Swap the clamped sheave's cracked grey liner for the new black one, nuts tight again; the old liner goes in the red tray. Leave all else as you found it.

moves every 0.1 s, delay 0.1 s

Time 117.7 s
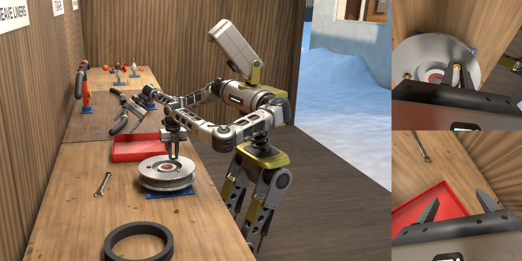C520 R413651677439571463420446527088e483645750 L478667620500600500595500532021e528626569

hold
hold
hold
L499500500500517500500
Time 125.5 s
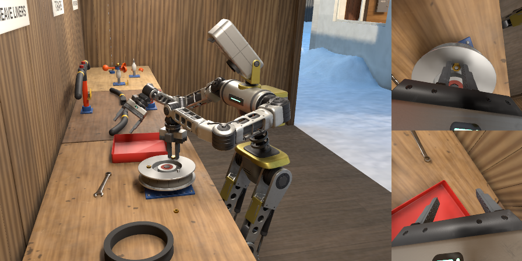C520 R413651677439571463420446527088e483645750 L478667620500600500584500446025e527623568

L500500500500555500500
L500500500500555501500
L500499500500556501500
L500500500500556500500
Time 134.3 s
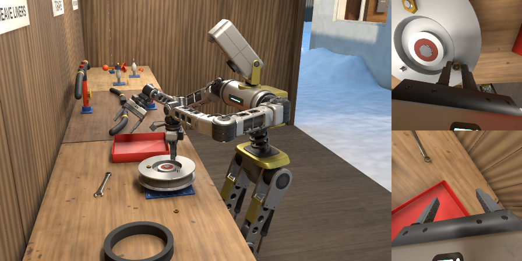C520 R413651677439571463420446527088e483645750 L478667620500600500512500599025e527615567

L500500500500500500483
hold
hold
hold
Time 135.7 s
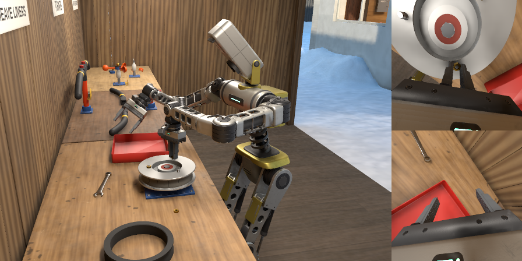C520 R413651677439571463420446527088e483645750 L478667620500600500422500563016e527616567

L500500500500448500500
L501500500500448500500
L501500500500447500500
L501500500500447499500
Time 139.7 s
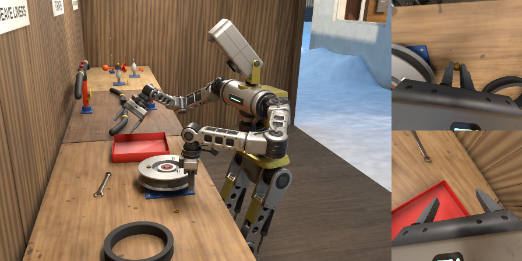C520 R413651677439571463420446527088e483645750 L498673556500600501492501400016e568620540

L500538501
L500527500
L500517500
L500507501
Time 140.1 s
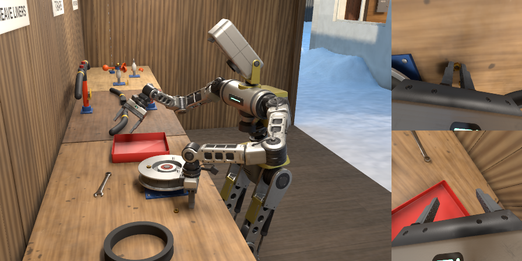C520 R413651677439571463420446527088e483645750 L498690556500600500490500400016e568626541

L500502501
hold
hold
L500500500
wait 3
L500500500500500500516
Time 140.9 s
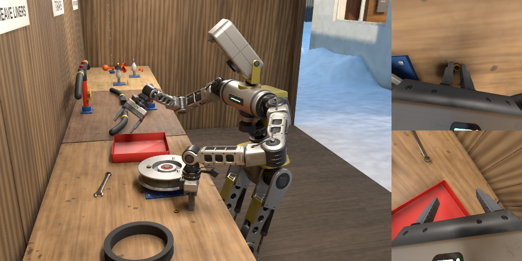C520 R413651677439571463420446527088e483645750 L498691556500600500490500400016e568627541

hold
hold
hold
L500495500
L499483500
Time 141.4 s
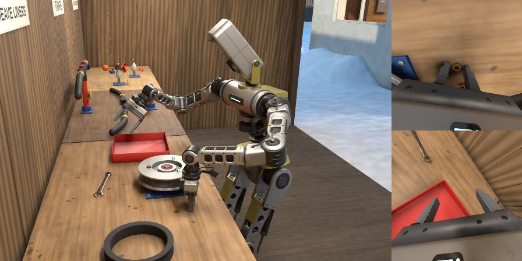C520 R413651677439571463420446527088e483645750 L498691556500600500490500400032e568627541

L499468500
L500456501
L498450502500504500500
L493450507500514500500
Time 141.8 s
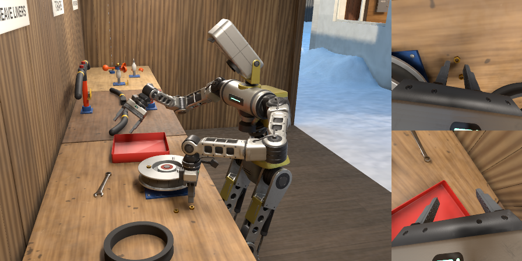C520 R413651677439571463420446527088e483645750 L498679556500600500490500400032e569623540

L485458514500527500500
L477474521500541500500
L472489525500551500500
L470497527500554500500
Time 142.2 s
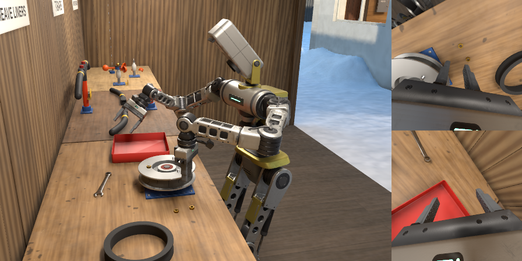C520 R413651677439571463420446527088e483645750 L492661562499600500453500412032e561616542

L470499527500554500500
L470500528500554500500
L470500528500555501500
L470500527500555501500
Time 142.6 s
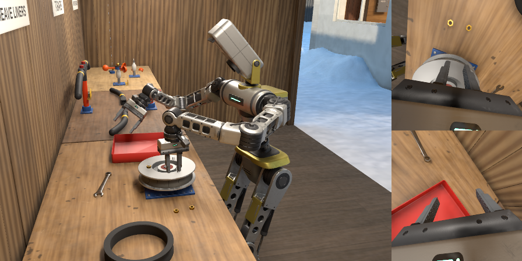C520 R413651677439571463420446527088e483645750 L479660574500600501404500474032e546616549

L470500527500554501500
L470500527500554501500
L470500527500555501500
L471500527500554500500
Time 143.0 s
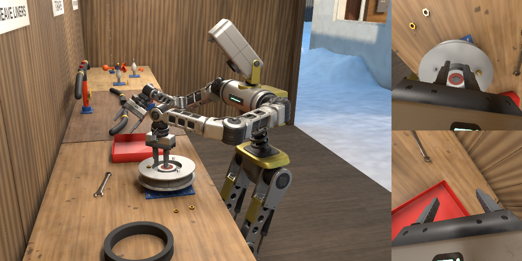C520 R413651677439571463420446527088e483645750 L466660586500600501415499553032e533614560

L474503525499549500500
L480511519500538501500
L487517511500524501500
L494518504500511501500
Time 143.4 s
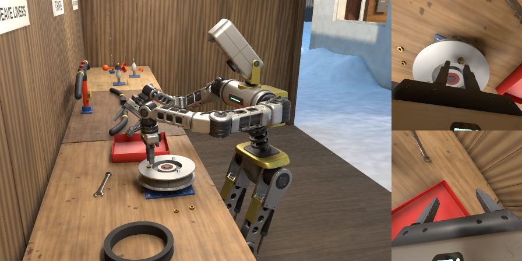C520 R413651677439571463420446527088e483645750 L455662597500600501470499595032e523613573

L498514502500503501468
L500508500
L500502499500500500500
hold
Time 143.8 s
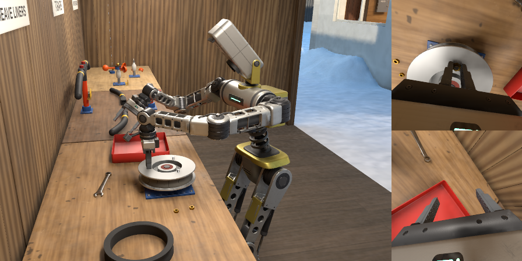C520 R413651677439571463420446527088e483645750 L454668598500600500480499598016e522616575

hold
hold
L500500500500483500500
L500500500500464500500
L500500500500453500500
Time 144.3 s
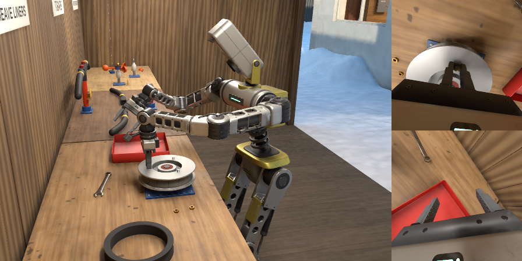C520 R413651677439571463420446527088e483645750 L454668598500600500471499596016e522616575

L500500500500450500500
L500500500501448500500
L500500500501447500500
L500500500501447499500
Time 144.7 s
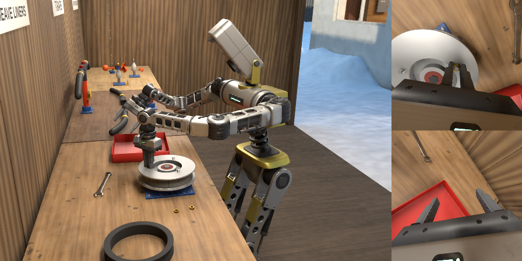C520 R413651677439571463420446527088e483645750 L454668598500600500414499551016e522616575

L500500500500447499500
L499500500500447500500
L499500500500447500500
L499500500500447500500
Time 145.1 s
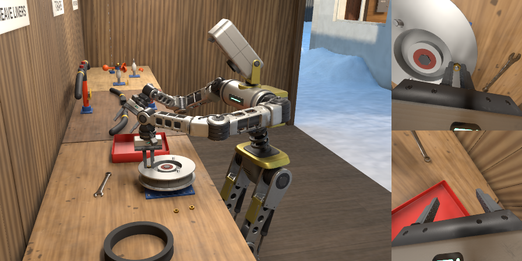C520 R413651677439571463420446527088e483645750 L454668598500600501404500474016e522617575

L499500500500447500500
L499500500500447500500
L499500500500447500500
L499500500500447500500
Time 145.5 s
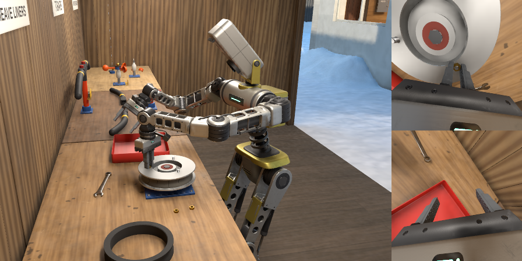C520 R413651677439571463420446527088e483645750 L454668598500600500451500413016e522617575

L499500500500448500500
L499500500500448500500
L499500500501447500500
L499500500501447500500
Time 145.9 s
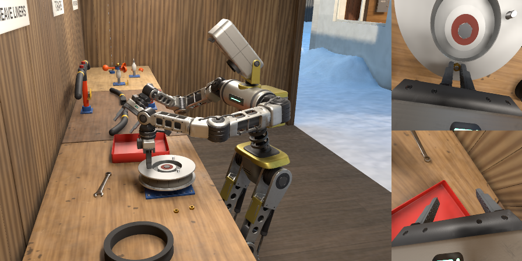C520 R413651677439571463420446527088e483645750 L454668598500600500528500404016e522618575

L499500499500447500500
L499500499500447500500e499505502
L499500499500447499500
L499500499500447499500
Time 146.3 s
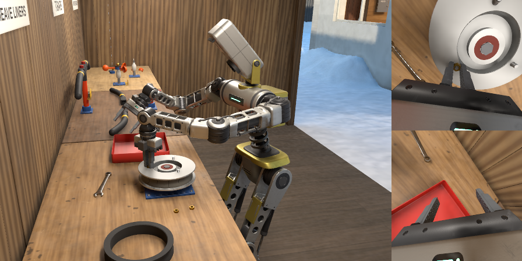C520 R413651677439571463420446527088e483645750 L454668599500600500588501453016e522620575

L499500499500447500500
L499500499500447500500
L499500499500448500500
L500500499500452500500
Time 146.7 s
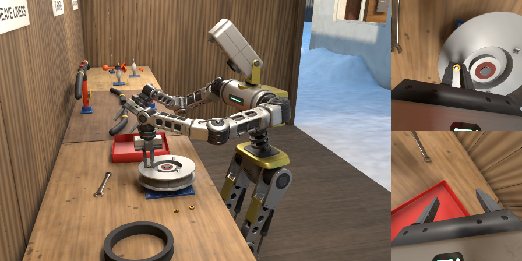C520 R413651677439571463420446527088e483645750 L454668599500600501595500530016e522621576

L500500499500459500510
L500500499500475500509
hold
hold
